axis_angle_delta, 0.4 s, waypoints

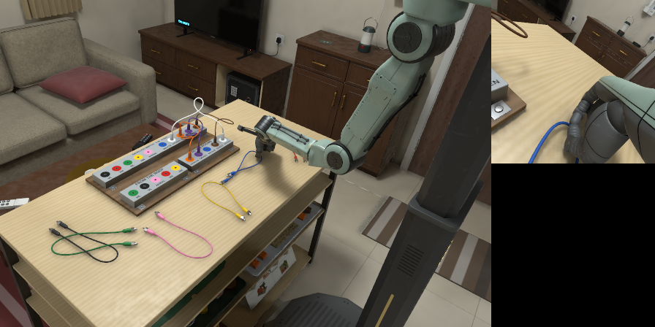R 599 -178 3, 15 0 -99, 31 -95 5, 0, tips 22 49 130, 25 64 131, 8 53 80, -13 50 71. Base. Camera -179 964 931, 49 -65 -58, -76 -64 9

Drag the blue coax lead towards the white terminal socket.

position: 0.5 -0.6 0.0; rotation: 0.00 0.01 1.00 16.5; thumb: 0.1 0.5 -0.2; index: 0.1 -0.3 -0.2; middle: 0.0 0.0 0.1; ring: 0.0 0.0 0.1
base: 0.0 0.0 0.0
